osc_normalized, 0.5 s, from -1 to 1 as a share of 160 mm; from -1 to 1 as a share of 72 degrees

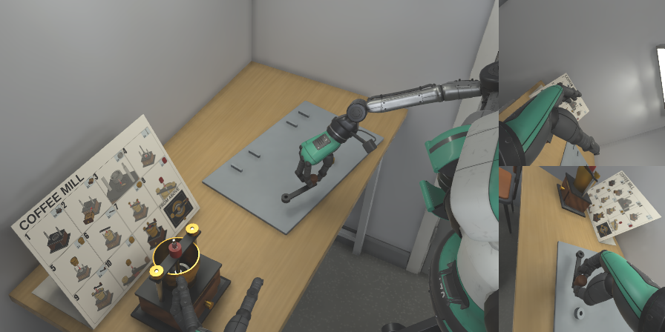R 290 -497 80, 3 -3 -100, 92 38 2, 14, tips 15 32 124, 25 60 126, 6 60 125, -10 41 57, -22 41 51. L 499 56 396, -4 -98 17, -99 6 12, 96, tips 15 12 123, 21 -106 124, 4 -106 125, -13 -107 122, -28 -104 102. Base. Camera 448 534 1096, 1 -73 -69, -100 -1 0

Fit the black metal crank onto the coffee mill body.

[0.318, 0.284, 0.432, -0.112, -0.141, 0.089, 1.00, 0.000, 0.000, 0.000, 0.000, 0.000, 0.000, 0.000, 0.000, 0.000, 0.000, 0.000, 0.000, -0.003, 0.007, -0.006, 0.000, 0.000, 0.000, 0.000, 0.000, 0.000, -1.00, 0.000, 0.000, 0.000, 0.000, 0.000, 0.000, 0.000, 0.000, 0.000, 0.000, 0.000, 0.000, 0.000, 0.000, 0.000, 0.000, 0.000, 0.000]
